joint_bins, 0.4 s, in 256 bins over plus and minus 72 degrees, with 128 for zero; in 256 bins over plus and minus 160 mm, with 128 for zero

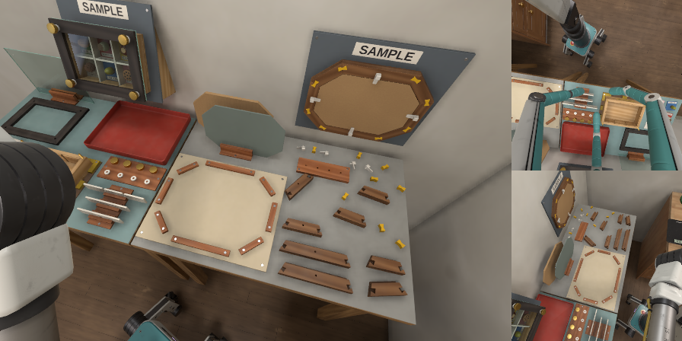R joints 141 -23 -70 65 -53 105 -169, 199 300 1199, 0 0 -100, 0 100 0, 57, tips 0 -35 200, 30 17 199, -30 17 199. Torso joints 248. Base. Camera 354 -280 1583, 45 31 -84, 57 -82 1

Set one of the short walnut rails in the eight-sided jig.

128 128 128 128 128 128 128 84 128 128 128 128 128 128 128 128 128 128 164 73 147
